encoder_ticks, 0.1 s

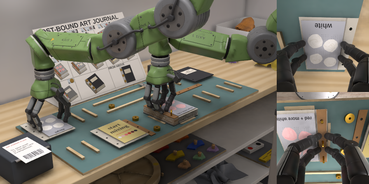R joints -38 -6 32 76 134 128 83, 393 44 51, 0 0 -100, 1 100 0, 4, tips 19 -9 146, 18 11 147, -18 11 147, -18 -12 147. L joints 16 25 27 33 32 -103 -74, 589 344 35, 0 0 -100, 1 100 0, 75, tips 18 45 147, 18 -46 147, -18 -46 146, -18 45 147. Torso joints 770. Base. Camera -495 939 626, 69 -62 -38, -67 -74 -2
1618,1977,2413,2918,3575,3503,2988,4,19,-9,146,18,11,147,-18,11,147,-18,-12,147,2230,2330,2358,2427,2413,880,1202,75,18,45,147,18,-46,147,-18,-46,146,-18,45,147,770,0,0,2048

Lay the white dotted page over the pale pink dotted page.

1619,1980,2412,2915,3575,3503,2987,0,19,-3,143,18,-1,142,-18,-1,142,-18,2,141,2230,2334,2352,2424,2410,887,1199,75,18,47,146,18,-46,147,-18,-46,146,-18,46,147,769,0,0,2048
